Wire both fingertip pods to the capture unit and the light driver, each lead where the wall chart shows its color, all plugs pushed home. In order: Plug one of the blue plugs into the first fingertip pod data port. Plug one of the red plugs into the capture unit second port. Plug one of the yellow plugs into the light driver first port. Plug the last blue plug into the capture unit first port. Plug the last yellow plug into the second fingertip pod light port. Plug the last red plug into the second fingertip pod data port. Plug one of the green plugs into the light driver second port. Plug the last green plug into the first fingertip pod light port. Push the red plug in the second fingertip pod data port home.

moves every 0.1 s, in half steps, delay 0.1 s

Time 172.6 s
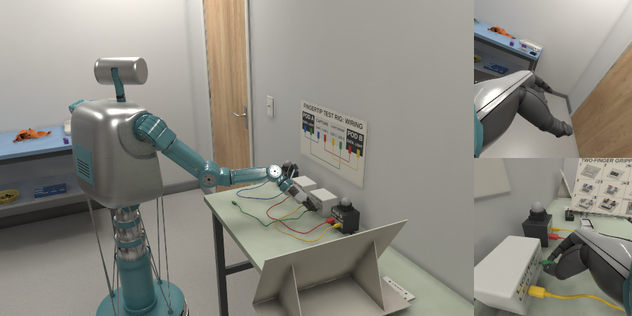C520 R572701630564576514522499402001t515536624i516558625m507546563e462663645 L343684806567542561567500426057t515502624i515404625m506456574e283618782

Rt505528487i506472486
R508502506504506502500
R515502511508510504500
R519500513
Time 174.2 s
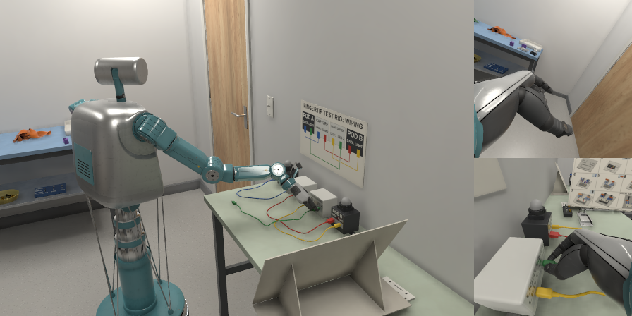C520 R574702631564576514515506401000t514538623i516559625m507546563e466659646 L343684806567542561567500426057t515502624i515404625m506456574e283618782

R512500511502500499500
R515500511
hold
Rt506527487
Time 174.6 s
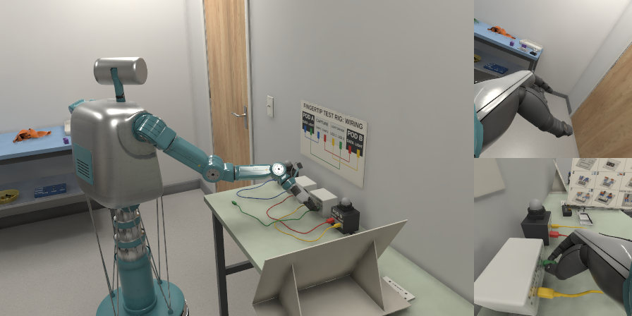C520 R574702631564576514514506401000t513538623i516559625m507546563e468658646 L342684806567542561567500426057t515502624i515404625m506456574e283618782

R506502508
R504502505
R503502503
hold
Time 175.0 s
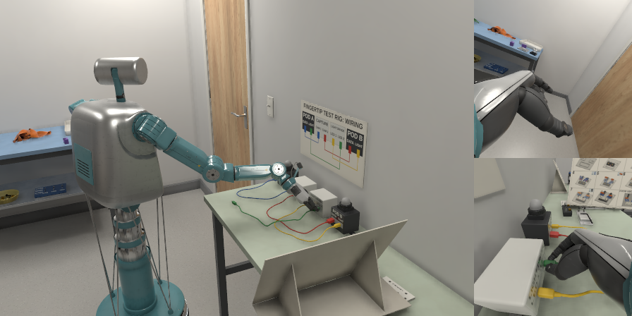C520 R574702631564575514514507401000t512539623i516559625m507546563e467659646 L343684806567542561567500426057t515502624i515404625m506456574e283618782

hold
R502502506
R501502504t505520491i504478490
Rt501507498i501492498
Rt499500500i499500500
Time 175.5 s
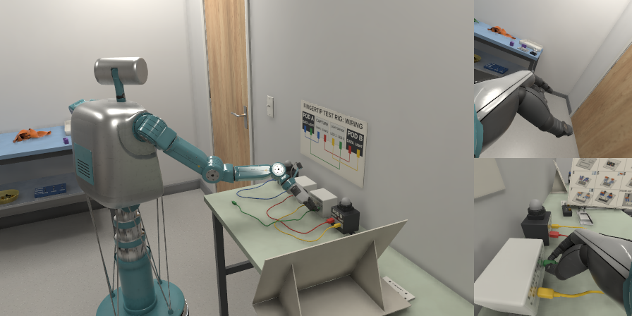C520 R574702631564575515514507401000t513539623i518560625m507546563e466659646 L343684806567542561567500426057t515502624i515404625m506456574e283618782

R503500503t498498500i497501500
Rt500498500i499501499
Rt501497500i500501499
Rt501493500i500505499m500499502
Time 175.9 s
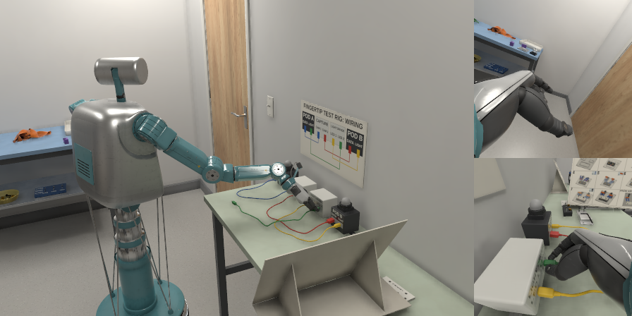C520 R574702631564575515515507401003t512536623i516563625m507546563e466659646 L343684806567542561567500426057t515502624i515404625m506456574e283618782

Rt501491501i499507500m500501504
Rt502492501i499507500m499500506
Ri499502500m499500506
R500498500t502496501
